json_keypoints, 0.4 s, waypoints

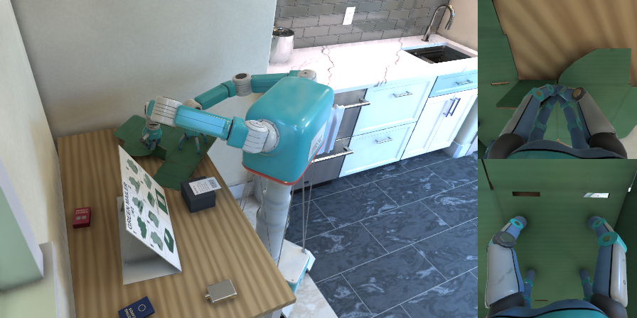R 461 52 814, 0 -1 -100, -84 55 0, 118, tips 0 -66 124, 65 0 124, 0 66 123, -66 0 123. L 572 231 864, 18 -1 -98, 56 82 9, 1, tips 0 7 124, 6 0 124, 0 -7 124, -6 0 125. Base. Camera -376 1232 1870, 35 -71 -62, -87 -49 7
{"right": {"points": [461.9, 52.5, 933.9, 519.3, 13.9, 813.9, 403.6, 89.6, 813.9], "thumb": [0.0, -65.7, 123.6], "index": [65.4, 0.0, 123.9], "middle": [0.0, 66.0, 123.3], "ring": [-66.4, 0.0, 122.7]}, "left": {"points": [550.5, 232.4, 982.2, 577.3, 239.5, 865.1, 565.7, 222.6, 863.2], "thumb": [0.0, 7.2, 124.2], "index": [6.3, 0.0, 123.7], "middle": [0.0, -6.8, 124.0], "ring": [-6.3, 0.0, 124.6]}, "base": [0.0, 0.0, 0.000]}

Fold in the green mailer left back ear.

{"right": {"points": [462.0, 50.4, 923.5, 518.8, 12.3, 803.0, 403.5, 88.7, 803.9], "thumb": [0.0, -66.7, 122.6], "index": [65.2, 0.0, 122.8], "middle": [0.0, 65.0, 123.8], "ring": [-64.2, 0.0, 123.8]}, "left": {"points": [517.6, 229.2, 998.2, 549.3, 234.1, 882.1, 537.9, 217.8, 880.1], "thumb": [0.0, 1.6, 121.5], "index": [0.3, 0.0, 120.7], "middle": [0.0, -0.9, 120.0], "ring": [1.7, 0.0, 120.6]}, "base": [0.3, 0.0, 0.000]}
